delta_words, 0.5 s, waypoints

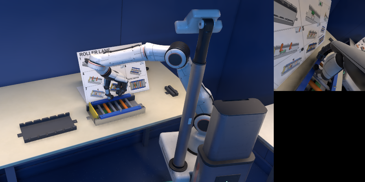R -62 983 1449, -1 100 0, 76 0 66, 49, tips 12 29 176, 33 100 178, 9 99 177, -14 57 94, -31 55 85. Base. Camera 1054, 4 55 84, 100 -7 0

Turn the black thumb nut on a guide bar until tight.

R left 13 up 1 away 24 tipaway 0 close 10t514511499r500500499l501501500 B500500500
